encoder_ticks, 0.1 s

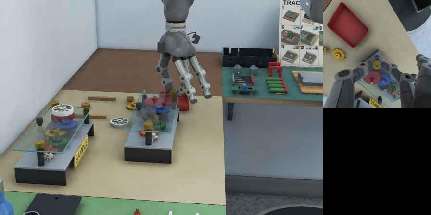R joints 5 50 18 113 -44 26 -104, 529 85 116, 0 0 -100, -75 66 0, 21, tips 0 -24 176, 30 109 169, 0 21 178, -30 109 169. Torso joints 900. Base. Camera 400 1452 603, 11 -92 -37, -99 -13 1
2106,2618,2248,3337,1548,2341,868,21,0,-24,176,30,109,169,0,21,178,-30,109,169,900,0,0,2048

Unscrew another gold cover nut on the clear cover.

2098,2616,2240,3339,1561,2336,900,7,0,-22,175,30,109,169,0,19,177,-30,109,169,900,0,0,2048
